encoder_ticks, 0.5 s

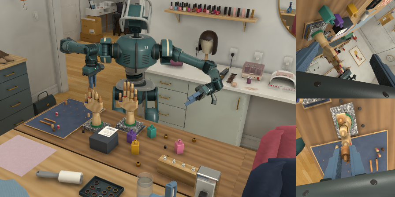R joints 113 43 -99 85 -74 99 -19, 505 -249 287, 0 0 -100, 87 -49 0, 16. L joints 54 66 -51 80 139 -62 -123, 546 304 212, 37 -85 -38, 72 0 70, 100. Torso joints 437. Base. Camera 2016 -13 960, -89 5 -45, 4 100 3
3337,2543,923,3011,1207,3175,1829,16,2666,2803,1463,2957,3628,1343,647,100,437,0,0,2048

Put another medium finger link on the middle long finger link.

3312,2553,917,3032,1191,3147,1836,0,2666,2803,1463,2957,3628,1343,647,100,437,0,0,2048
